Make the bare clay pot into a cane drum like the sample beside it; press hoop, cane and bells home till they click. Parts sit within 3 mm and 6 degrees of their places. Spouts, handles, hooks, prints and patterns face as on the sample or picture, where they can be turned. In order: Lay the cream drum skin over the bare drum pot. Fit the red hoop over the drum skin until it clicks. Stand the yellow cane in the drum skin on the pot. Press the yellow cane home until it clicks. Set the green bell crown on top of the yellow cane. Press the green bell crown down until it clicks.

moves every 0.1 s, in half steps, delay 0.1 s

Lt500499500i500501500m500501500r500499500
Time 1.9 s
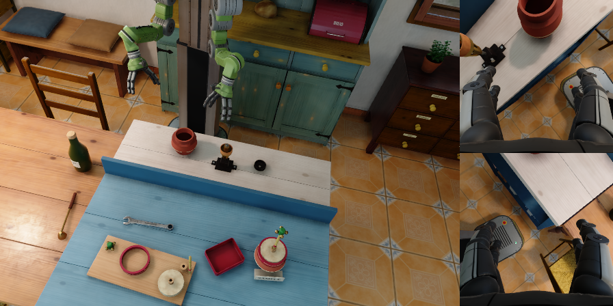C551 R423802595527587458426491434126t518426647i518574647m482574647r482426647e439770687 L515802559474588459442519579126t518574647i518426647m482426647r482574647e513777653

R494494489498500501500 L505498490497504497500t500494500i500506500m500506500r500494500
R486486471492500503500 L512496475492512490500t500488500i500512500m500512500r500488500
R473474448487500506500 L525494455487520481500t500488500i500512500m500512500r500488500
R464462428484500510500 L534492440483526476500t500491500i500511500m500511500r500489500
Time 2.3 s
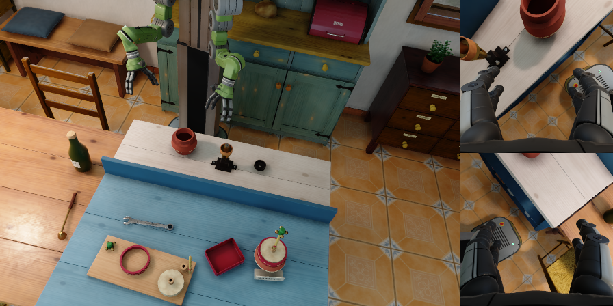C551 R420799589525585454426486434126t518426647i518574647m482574647r482426647e436772682 L518801554477587457450527582110t518563647i518437647m482437647r482563647e514778649

R458450415482500510500 L544488425481532469500t500494500i500511500m500511500r500489500
R458446415480500509500 L550484417479534465500t500495500i500511500m500511500r500489500
R459440419480500509500 L554478418480536460500t500495500i500511500m500511500r500489500
R461436425481500511500 L557472421482536460500t500494500i500511500m500511500r500489500
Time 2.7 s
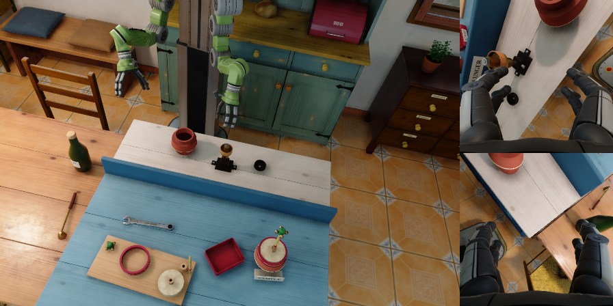C551 R412789573520581444427474436126t518426647i518574647m482574647r482426647e431773671 L527799539485585450476546586093t518557647i518448647m482448647r482552647e517779638

R466440438482500510500 L560468424482534460500t500492500i500511500m500511500r500489500
R475452453486502507500 L565466425483534457500t500492500i500511500m500511500r500489500
R486468473491502503500 L566462428487534456500t500491500i500512500m500512500r500488500
R495486491 L569458432489532455500t500491500i500512500m500512500r500488500
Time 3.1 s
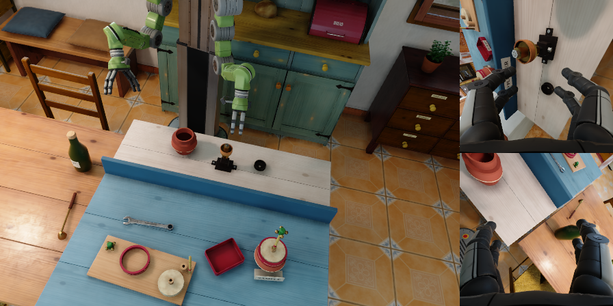C551 R405777560515575436429463440126t518426647i518574647m482574647r482426647e424772658 L542791520498582442519557580068t518546647i518462647m482462647r482538647e523779620

R499496503498500501500 L571456435490530453500t500491500i500505500m500505500r500495500
R499500504 L575454440492530452500t500490500i500505500m500505500r500495500
L576450444494530451500t500488500
L579448447498530452500t500491498i500517496m500517496r500483496
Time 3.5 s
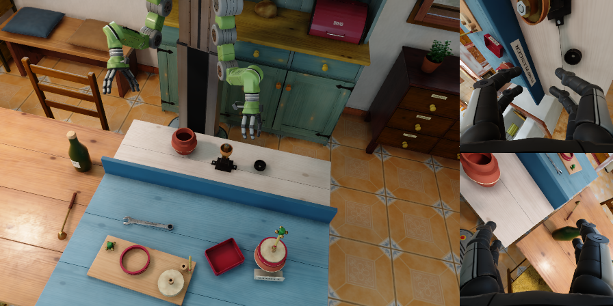C551 R405777559515574435429462440126t518426647i518574647m482574647r482426647e424772658 L558782506511577437555548568049t518534647i518469647m482469647r482531647e528775606

L581446453500528451500t500498500i500502500m500502500r500498500
L583444459502526451500t500495499i500505499m500505499r500495499
L585442464506526449500t500499500i500493501m500493501r500507501
L585442471508526449500
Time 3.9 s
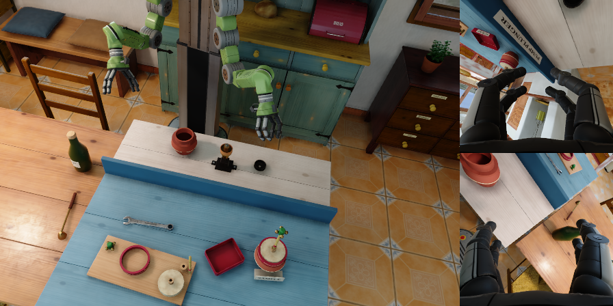C551 R405777559515574435429462440126t518426647i518574647m482574647r482426647e424772658 L574772497523572435578526557037t518529646i518476646m482476646r482524646e533771597

L587442476510524448500t500501501
L589440482512522449500
L591440488516522450500
L591442494519522451500
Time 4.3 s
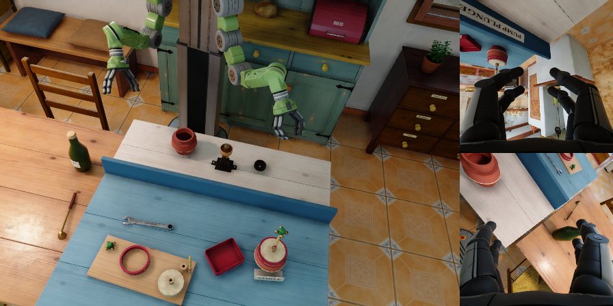C551 R405777559515574435429462440126t518426647i518574647m482574647r482426647e424772658 L596758491539566436591485539042t518529647i518471646m482471646r482529646e543762586

L590442498521520450500
L591442505522518452500
L591442511526518453500
L591444517529518454500
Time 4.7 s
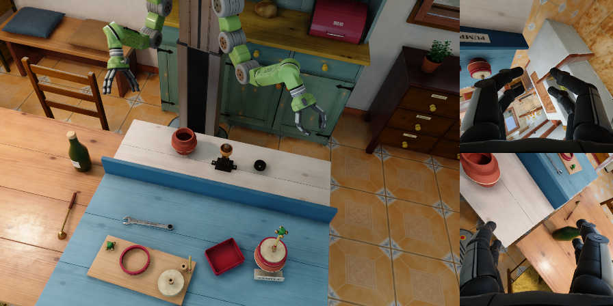C551 R405777559515574435429462440126t518426647i518574647m482574647r482426647e424772658 L614747491550562440585453523042t518529647i518471646m482471646r482529646e549756582

L591446524531516455500
L590448528532516457500
L588450535534516458500
L588452539539514459500
